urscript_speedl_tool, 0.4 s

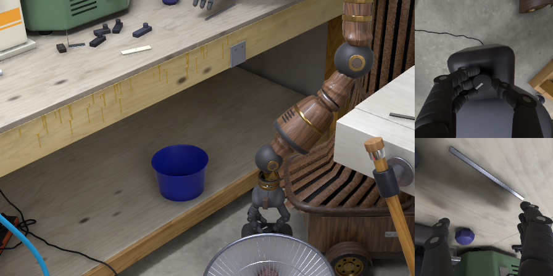R -42 835 2165, -30 95 1, -2 0 -100, 126, tips 0 -75 145, 23 74 147, 0 74 147, -23 74 147. L 130 1289 1528, 1 100 0, 97 0 -26, 33, tips 0 23 144, 23 -16 145, 0 -28 147, -23 -17 145. Camera 1688, -2 54 84, 100 3 0

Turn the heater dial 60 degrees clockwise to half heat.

speedl(in_tool([0.000, 0.000, 0.000, 0.00, 0.00, 0.00]), a=5) # right
rq_move(0) # right
set_thumb([0.000, 0.000, 0.000]) # right
set_index([0.000, 0.000, 0.000]) # right
set_middle([0.000, 0.000, 0.000]) # right
set_ring([0.000, 0.000, 0.000]) # right
speedl(in_tool([0.000, -0.001, 0.000, 0.01, -0.01, 0.26]), a=5) # left
rq_move(219) # left
set_thumb([0.000, 0.000, 0.000]) # left
set_index([0.000, 0.000, 0.000]) # left
set_middle([0.000, 0.000, 0.000]) # left
set_ring([0.000, 0.000, 0.000]) # left
